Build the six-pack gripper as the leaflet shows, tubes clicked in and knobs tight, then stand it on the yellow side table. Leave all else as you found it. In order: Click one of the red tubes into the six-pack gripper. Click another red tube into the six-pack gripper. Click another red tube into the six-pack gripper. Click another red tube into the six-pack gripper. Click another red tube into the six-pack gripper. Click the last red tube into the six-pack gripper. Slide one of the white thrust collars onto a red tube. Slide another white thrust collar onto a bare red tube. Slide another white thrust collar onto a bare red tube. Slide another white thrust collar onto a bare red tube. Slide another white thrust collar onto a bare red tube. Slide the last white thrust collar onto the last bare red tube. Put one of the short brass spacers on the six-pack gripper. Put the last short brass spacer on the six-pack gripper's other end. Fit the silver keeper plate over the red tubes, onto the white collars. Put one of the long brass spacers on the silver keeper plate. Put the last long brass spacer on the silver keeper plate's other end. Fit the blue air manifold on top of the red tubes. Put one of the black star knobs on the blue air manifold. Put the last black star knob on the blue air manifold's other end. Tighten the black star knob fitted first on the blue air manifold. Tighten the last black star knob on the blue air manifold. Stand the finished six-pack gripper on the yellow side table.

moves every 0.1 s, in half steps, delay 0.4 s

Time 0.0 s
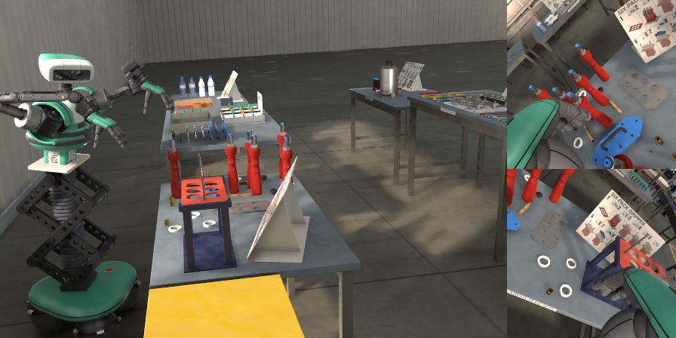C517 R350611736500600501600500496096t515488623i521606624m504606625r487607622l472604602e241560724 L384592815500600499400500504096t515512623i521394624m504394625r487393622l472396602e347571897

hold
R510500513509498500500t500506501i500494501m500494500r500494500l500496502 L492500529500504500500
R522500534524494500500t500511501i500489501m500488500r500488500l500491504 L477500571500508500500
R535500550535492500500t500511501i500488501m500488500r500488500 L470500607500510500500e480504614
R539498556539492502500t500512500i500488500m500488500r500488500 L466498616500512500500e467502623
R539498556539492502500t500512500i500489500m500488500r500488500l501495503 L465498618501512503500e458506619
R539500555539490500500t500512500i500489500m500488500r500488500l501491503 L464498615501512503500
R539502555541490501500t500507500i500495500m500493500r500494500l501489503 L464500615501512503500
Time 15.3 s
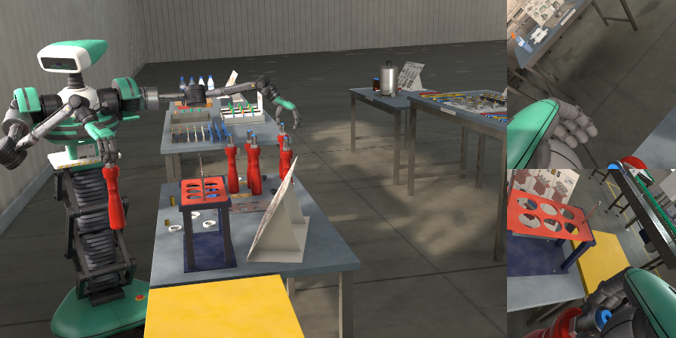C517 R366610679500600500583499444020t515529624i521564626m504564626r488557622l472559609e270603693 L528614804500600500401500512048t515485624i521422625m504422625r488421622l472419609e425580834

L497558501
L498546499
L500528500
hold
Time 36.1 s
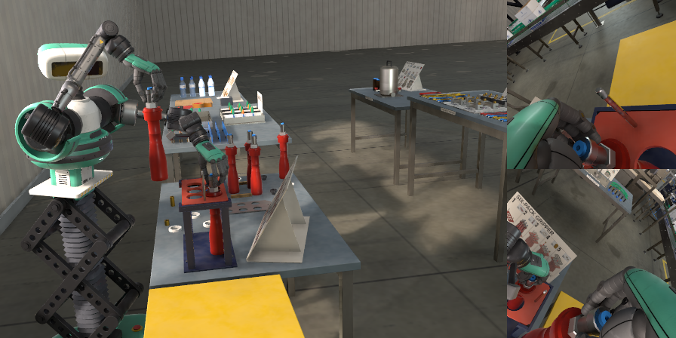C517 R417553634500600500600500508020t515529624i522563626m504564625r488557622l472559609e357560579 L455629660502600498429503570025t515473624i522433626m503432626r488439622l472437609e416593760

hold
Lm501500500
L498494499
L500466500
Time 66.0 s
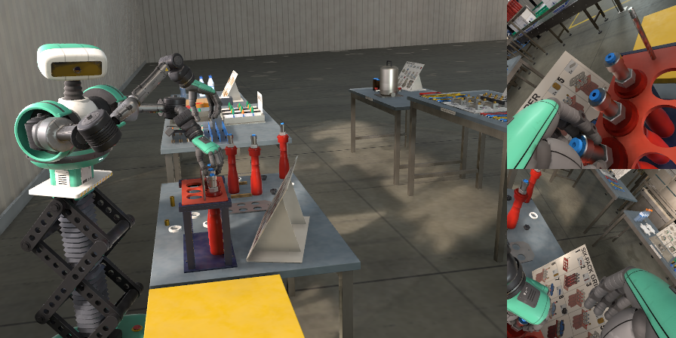C517 R452577677505600503578495562038t515520625i521573626m504573626r488574622l472576609e385570601 L450630692505600498419505559019t516468623i523435626m504434626r487443622l473440610e408586790

Lt501475490i498516495
L498494499t501487496i499508498m500506498
Lt500499500i500501500m500501500
Lt500501500i500499500m500499500r500499500l500499500
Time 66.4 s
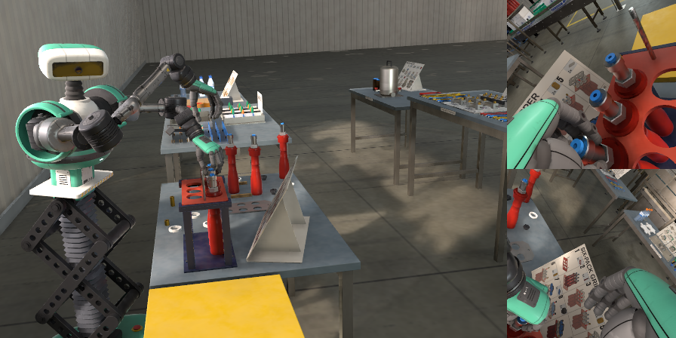C517 R452577677504600503578495562038t515520625i521573626m504573626r488574622l472576609e386569601 L450630692504600498419504559019t516469624i523435626m504434626r487443622l473440610e408586790

Lt500501500i500499500m500498500r500498500l500498500
L498498499t500501499i500498499m500498499r500497500l500497500
Lt500502499i500497499m500498499r500496500l500496500
Lt500508500i500492500m500493499r500487500l500488500
Li499494500r500487500l500487500
Lt499506501m500497500
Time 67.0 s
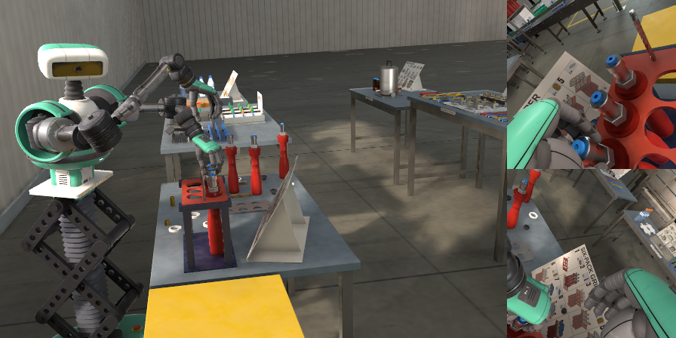C517 R452577677504600503578495562038t515520625i521573626m504573626r488574622l472576609e385569601 L450629692504600498419505559024t516471624i523433626m504432627r487441622l473439610e408585790

Li499500500r500495500
L500488500i499500500
L500468500
L500444500
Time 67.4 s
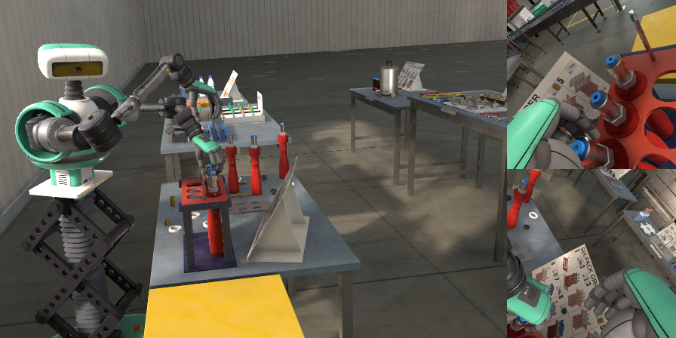C517 R452577677504600503578495562038t515520625i521573626m504573626r488574622l472576609e385569601 L450629692504600498419504559037t516478624i522427625m503425626r487429622l472427610e408585790

L498428499
L498434499
L500464500
hold
